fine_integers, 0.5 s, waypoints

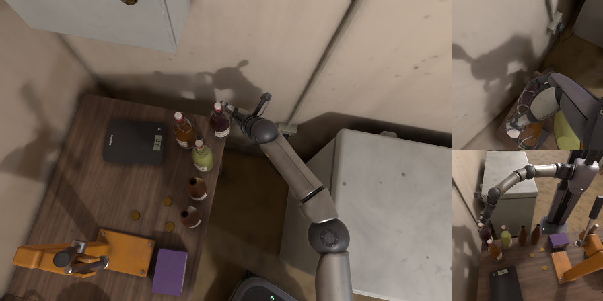R 606 -618 208, 96 -14 -23, -26 -27 -93, 59, tips 12 -10 103, 13 88 104, 5 36 62, -9 34 55. Camera 416 -283 1037, 15 -24 -96, -85 -52 0
60615,-61813,20751,-15623,13214,-13783,5940,1190,-987,10287,1286,8809,10416,508,3618,6216,-851,3370,5513

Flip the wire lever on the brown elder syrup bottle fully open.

58904,-62256,22353,-15254,12823,-13015,6041,1259,-1136,10338,1290,8887,10419,508,3640,6155,-850,3369,5523
